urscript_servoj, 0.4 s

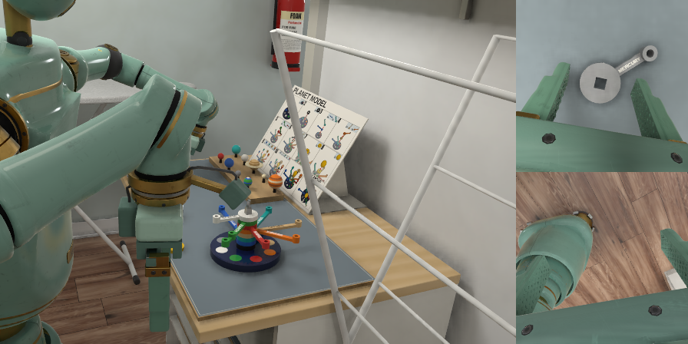R joints 139 88 -109 134 149 -128 93, 338 -367 245, 0 0 -100, 0 -100 0, 110. L joints 91 81 -103 88 125 -106 38, 358 545 45, -35 1 -94, 3 100 -1, 62. Torso joints 253. Base. Camera 353 -890 601, 16 92 -36, 99 -15 7
servoj([2.4215, 1.5428, -1.9028, 2.3430, 2.6046, -2.2321, 1.6196]) # right
rq_move(0) # right
servoj([1.5939, 1.4216, -1.7895, 1.5334, 2.1823, -1.8585, 0.6657]) # left
rq_move(111) # left
set_torso([0.253])
set_base([0.000, 0.000, 0.0000])

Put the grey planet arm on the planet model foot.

servoj([2.4149, 1.5412, -1.9081, 2.3426, 2.5914, -2.2212, 1.6123]) # right
servoj([1.5708, 1.3946, -1.8441, 1.5033, 2.1304, -1.7438, 0.6101]) # left
set_torso([0.255])
